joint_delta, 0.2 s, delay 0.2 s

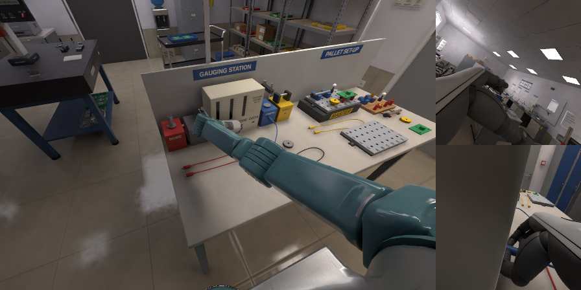R joints 63 1 -36 30 -25 -88 137, 660 -318 38, 46 -29 -84, -28 -94 17, 1, tips 19 35 105, 18 56 109, 6 46 63. L joints 103 127 6 144 88 -94 120, 141 417 633, 99 12 -4, 10 -92 -37, 96, tips 15 12 123, 21 -106 124, 4 -106 125. Torso joints 335. Base. Head -22 45. Camera 133 -31 543, 66 -27 -71, -38 -93 0

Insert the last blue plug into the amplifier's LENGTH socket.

R514492500473500518502499t502524484i507473477m500500500 L497500500501499501502500 B500500500
